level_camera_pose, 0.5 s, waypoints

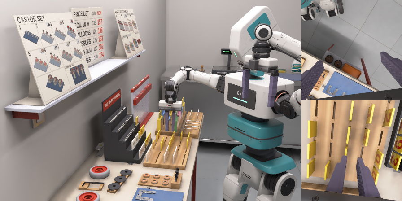R 107 703 1857, -1 100 0, -98 -1 21, 22. L 415 363 1281, 0 100 0, 45 0 -89, 128. Base. Camera 807, 0 27 96, 100 1 0
R527676714499600500402499521022 L604591570500600500545500411128 B500500500

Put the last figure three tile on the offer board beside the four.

R531680713500600500402500521022
